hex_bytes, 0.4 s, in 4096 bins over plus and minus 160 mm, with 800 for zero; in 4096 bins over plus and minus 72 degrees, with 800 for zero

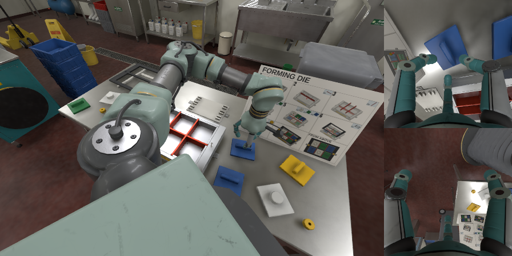R 455 255 -189, 0 100 0, -53 0 85, 142, tips 0 -82 147, 71 41 147, -71 41 147. L 219 517 376, -1 100 0, -24 0 -97, 51, tips 0 33 146, 29 -17 146, -29 -17 146. Base. Head 58 50. Camera 591, 0 76 64, 100 0 0

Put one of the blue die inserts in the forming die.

8058057FD8008008000008008008008008008008008008008127FE8608007FC815A53800800800800800800800800800800800800800800
